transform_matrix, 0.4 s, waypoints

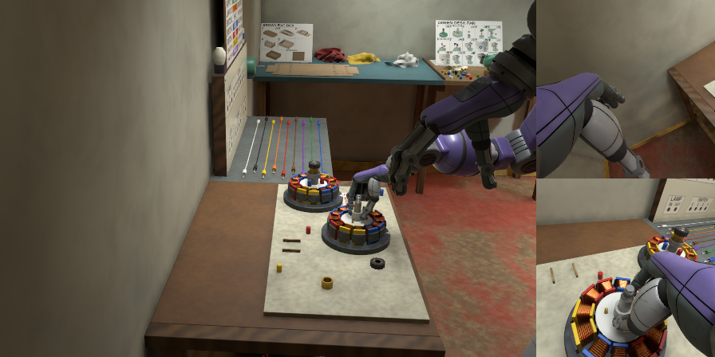R 418 -324 84, 28 25 -93, 65 -76 -1, 12, tips 15 28 125, 16 64 126, 6 45 62, -10 43 56. L 420 242 415, 0 0 -100, -100 0 0, 96, tips 15 12 123, 21 -106 124, 4 -106 125, -13 -107 122. Base. Camera 645 870 684, 0 -92 -39, -100 0 1
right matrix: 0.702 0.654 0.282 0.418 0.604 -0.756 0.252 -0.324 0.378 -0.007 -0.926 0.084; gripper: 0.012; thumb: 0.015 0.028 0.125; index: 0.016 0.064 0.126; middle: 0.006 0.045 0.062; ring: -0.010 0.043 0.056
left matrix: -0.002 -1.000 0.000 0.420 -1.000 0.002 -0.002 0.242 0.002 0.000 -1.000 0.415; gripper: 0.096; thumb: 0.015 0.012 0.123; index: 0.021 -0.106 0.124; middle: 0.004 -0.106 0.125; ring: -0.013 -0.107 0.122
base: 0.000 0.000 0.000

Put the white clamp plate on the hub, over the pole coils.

right matrix: 0.706 0.649 0.282 0.420 0.599 -0.761 0.250 -0.323 0.377 -0.008 -0.926 0.104; gripper: 0.016; thumb: 0.015 0.025 0.125; index: 0.015 0.067 0.126; ring: -0.010 0.043 0.055
left matrix: 0.000 -1.000 -0.002 0.421 -1.000 0.000 -0.002 0.242 0.002 0.002 -1.000 0.415
